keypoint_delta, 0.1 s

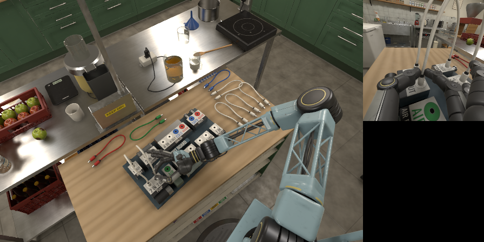R -182 991 369, -92 21 -33, -35 -6 94, 5, tips 0 -18 176, 30 110 168, 0 11 178, -30 110 168. Base. Camera 1087, -6 83 55, 100 7 0

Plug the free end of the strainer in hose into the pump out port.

R510498504505501487495499515t500496500i500513491m500512499r500513490 B500500500
